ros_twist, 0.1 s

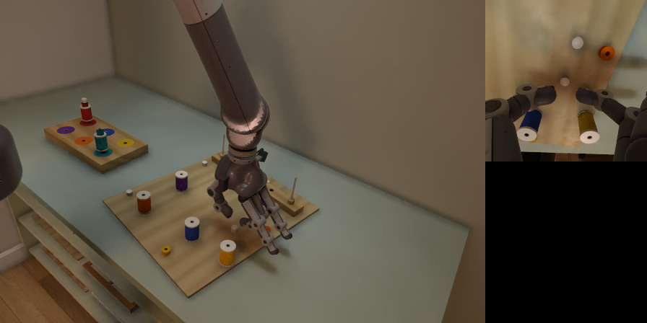R 502 -243 49, 0 0 -100, -14 -99 0, 26, tips 0 -26 158, 30 122 159, 0 24 160, -30 125 157. Base. Camera -55 -521 606, 76 37 -53, 49 -87 8

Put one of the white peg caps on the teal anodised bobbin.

twist: {linear: {x: -0.001, y: 0.008, z: -0.102}, angular: {x: 0.00, y: 0.00, z: 0.00}}
gripper: {position: 0.026}
thumb: {thumb_x: 0.000, thumb_y: 0.000, thumb_z: 0.000}
index: {index_x: 0.000, index_y: 0.000, index_z: 0.000}
middle: {middle_x: 0.000, middle_y: 0.000, middle_z: 0.000}
ring: {ring_x: 0.000, ring_y: 0.000, ring_z: 0.000}
cmd_vel: {linear: {x: 0.000, y: 0.000}, angular: {z: 0.00}}
